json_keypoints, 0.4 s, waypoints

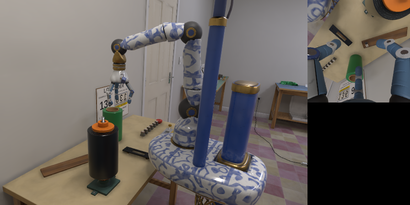R 379 140 375, 0 0 -100, 91 42 0, 83, tips 0 -50 147, 43 24 147, -43 25 146. Base. Camera -273 869 651, 50 -82 -28, -84 -54 6
{"arm": {"points": [379.0, 140.7, 495.4, 331.6, 118.8, 375.6, 425.6, 161.7, 375.1], "thumb": [0.0, -49.9, 146.7], "index": [43.1, 24.5, 146.7], "middle": [-43.0, 24.7, 146.4]}, "base": [0.0, 0.0, 0.000]}

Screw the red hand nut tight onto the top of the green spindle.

{"arm": {"points": [411.8, 27.2, 472.3, 381.3, -16.6, 352.9, 441.7, 68.6, 351.8], "thumb": [0.0, -50.7, 146.1], "index": [43.7, 25.1, 146.4], "middle": [-43.6, 24.9, 146.4]}}
